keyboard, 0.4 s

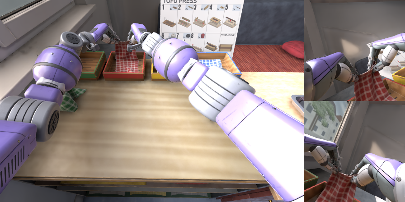R -100 297 625, -44 71 55, -11 -65 75, 0, tips 14 41 124, 22 50 126, 4 50 127, -12 47 122. L -170 297 624, 45 71 54, -13 65 -75, 0, tips 15 -43 125, 22 -54 127, 3 -46 125, -12 -47 122. Base. Head 0 50. Camera 435, 0 77 64, 100 0 0

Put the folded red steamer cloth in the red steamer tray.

R> d3 f11 s13 k7 l3 L> d5 f11 s15 k7 q4 j2
